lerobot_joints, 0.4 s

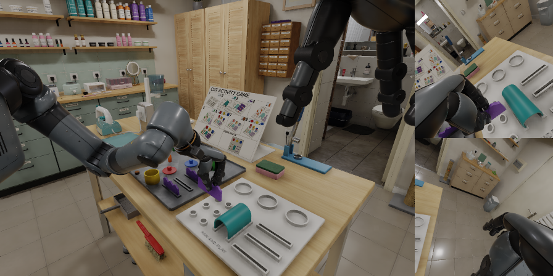R joints 89 67 -54 84 -103 85 -144, 650 -169 1264, 0 -1 -100, 100 0 0, 96, tips 17 -13 122, 29 106 123, 6 107 125, -18 107 121. L joints 25 20 -35 115 -5 -111 71, 562 139 982, 0 -1 -100, -83 -56 0, 0, tips 16 -39 123, 24 -54 125, 6 -54 124, -13 -42 56. Torso joints 700. Camera 493 -353 1319, 11 92 -38, 99 -12 -1
{"right_j1.pos": 89.4, "right_j2.pos": 67.3, "right_j3.pos": -54.2, "right_j4.pos": 83.8, "right_j5.pos": -102.6, "right_j6.pos": 84.7, "right_j7.pos": -144.1, "right_grip.pos": 100, "right_thumb_x.pos": 16.9, "right_thumb_y.pos": -12.7, "right_thumb_z.pos": 121.9, "right_index_x.pos": 29.1, "right_index_y.pos": 106.0, "right_index_z.pos": 123.5, "right_middle_x.pos": 5.6, "right_middle_y.pos": 107.0, "right_middle_z.pos": 124.6, "right_ring_x.pos": -18.0, "right_ring_y.pos": 106.8, "right_ring_z.pos": 121.1, "left_j1.pos": 25.2, "left_j2.pos": 20.1, "left_j3.pos": -34.8, "left_j4.pos": 114.6, "left_j5.pos": -5.2, "left_j6.pos": -110.9, "left_j7.pos": 70.9, "left_grip.pos": 0, "left_thumb_x.pos": 16.2, "left_thumb_y.pos": -38.7, "left_thumb_z.pos": 122.6, "left_index_x.pos": 24.1, "left_index_y.pos": -54.5, "left_index_z.pos": 125.2, "left_middle_x.pos": 5.6, "left_middle_y.pos": -54.4, "left_middle_z.pos": 124.4, "left_ring_x.pos": -13.5, "left_ring_y.pos": -42.2, "left_ring_z.pos": 56.5, "t1.pos": 700.0}

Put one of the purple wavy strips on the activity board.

{"right_j1.pos": 89.4, "right_j2.pos": 67.3, "right_j3.pos": -54.2, "right_j4.pos": 83.8, "right_j5.pos": -102.5, "right_j6.pos": 84.7, "right_j7.pos": -144.1, "right_grip.pos": 100, "right_thumb_x.pos": 16.8, "right_thumb_y.pos": -12.7, "right_thumb_z.pos": 121.9, "right_index_x.pos": 29.1, "right_index_y.pos": 105.9, "right_index_z.pos": 123.5, "right_middle_x.pos": 5.6, "right_middle_y.pos": 107.0, "right_middle_z.pos": 124.6, "right_ring_x.pos": -18.0, "right_ring_y.pos": 106.8, "right_ring_z.pos": 121.1, "left_j1.pos": 37.5, "left_j2.pos": 12.8, "left_j3.pos": -42.2, "left_j4.pos": 99.4, "left_j5.pos": -2.6, "left_j6.pos": -110.3, "left_j7.pos": 80.0, "left_grip.pos": 0, "left_thumb_x.pos": 22.6, "left_thumb_y.pos": -76.6, "left_thumb_z.pos": 100.0, "left_index_x.pos": 22.1, "left_index_y.pos": -31.2, "left_index_z.pos": 113.8, "left_middle_x.pos": 5.6, "left_middle_y.pos": -35.3, "left_middle_z.pos": 112.4, "left_ring_x.pos": -13.4, "left_ring_y.pos": -42.2, "left_ring_z.pos": 56.4, "t1.pos": 700.6}
